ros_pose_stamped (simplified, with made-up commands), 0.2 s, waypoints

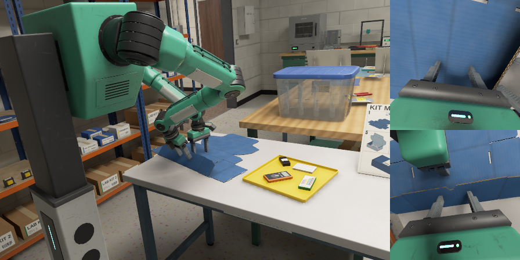R 471 49 45, 42 -7 -91, -15 -99 0, 60. L 585 49 15, 0 0 -100, -99 15 0, 69. Base. Camera -438 -880 590, 70 65 -31, 66 -75 -9
right_pose: {position: {x: 0.4709, y: 0.0495, z: 0.0449}, orientation: {x: 0.974, y: -0.072, z: 0.216, w: 0.018}}
right_gripper: {position: 0.0597}
left_pose: {position: {x: 0.5852, y: 0.0494, z: 0.0148}, orientation: {x: -0.650, y: 0.760, z: 0.000, w: 0.001}}
left_gripper: {position: 0.0694}
base: {forward: 0.0000, left: 0.0000, turn_left: 0.000}

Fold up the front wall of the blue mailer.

right_pose: {position: {x: 0.4593, y: 0.0508, z: 0.0672}, orientation: {x: 0.976, y: -0.072, z: 0.206, w: 0.017}}
right_gripper: {position: 0.0598}
left_pose: {position: {x: 0.5828, y: 0.0507, z: 0.0040}, orientation: {x: -0.650, y: 0.760, z: -0.002, w: 0.003}}
left_gripper: {position: 0.0700}
base: {forward: -0.0001, left: 0.0001, turn_left: 0.000}
